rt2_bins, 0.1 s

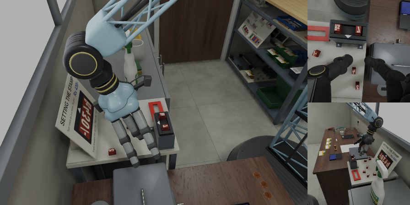R 795 -150 108, -39 12 -91, 23 97 3, 25, tips 0 -25 176, 30 125 157, 0 23 178, -30 122 159. Camera 931 253 598, -30 -67 -68, -91 41 -1

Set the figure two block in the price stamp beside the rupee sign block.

0 143 125 120 125 114 128 213 128 128 128 128 128 128 128 128 128 128 128 128
